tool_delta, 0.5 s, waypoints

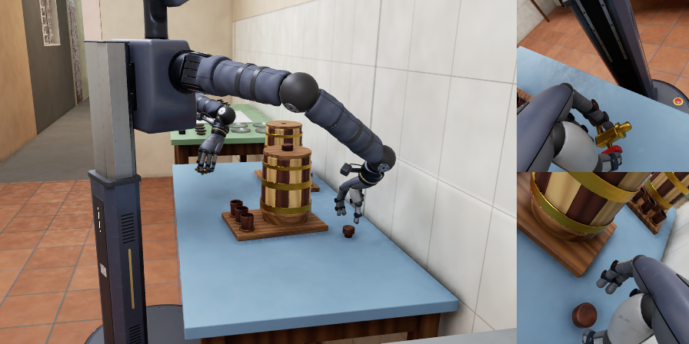R 276 490 1279, -1 100 -1, -42 1 91, 56, tips 15 11 124, 24 82 125, 6 82 125, -10 40 66, -22 39 60. L -199 464 1679, -16 99 6, 35 0 94, 35, tips 15 -18 125, 21 -59 126, 4 -76 125, -12 -52 120, -28 -62 109. Base. Camera 559, 0 27 96, 100 -2 0

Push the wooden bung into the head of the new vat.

R500496506499498499499t500500500i500500500r500500500l501500500 L500500500500500500485t501477495i498513496m500509498r500500500l500500500
